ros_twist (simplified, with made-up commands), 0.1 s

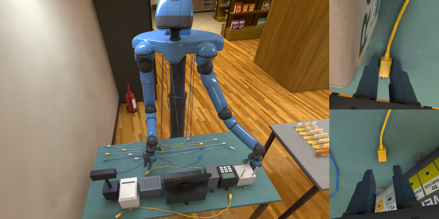R 572 -134 75, 33 -17 -93, 47 88 0, 29. L 416 632 16, -3 9 -100, -95 -31 0, 20. Base. Camera 1207 168 1195, -75 -17 -64, -19 98 -5

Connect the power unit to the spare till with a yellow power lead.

right_twist: {linear: {x: 0.000, y: 0.000, z: 0.000}, angular: {x: 0.00, y: 0.00, z: 0.00}}
right_gripper: {position: 0.029}
left_twist: {linear: {x: 0.005, y: 0.001, z: -0.010}, angular: {x: -0.05, y: -0.01, z: -0.55}}
left_gripper: {position: 0.020}
cmd_vel: {linear: {x: 0.000, y: 0.000}, angular: {z: 0.00}}
